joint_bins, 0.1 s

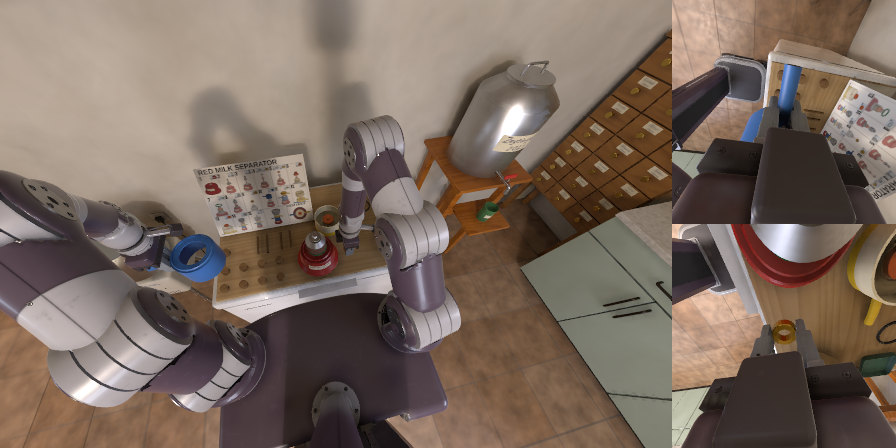R joints -9 40 15 120 -1 4 -77, 365 -138 136, -1 0 -100, 100 -4 -1, 33. L joints 35 10 30 102 0 38 56, 351 390 288, 0 0 -100, 100 1 0, 18. Torso joints 873. Base. Camera 11 -13 885, 52 -12 -84, -22 -98 0

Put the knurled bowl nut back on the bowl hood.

124 122 124 129 128 136 106 63 128 128 128 128 128 128 128 0 128 128 128 128
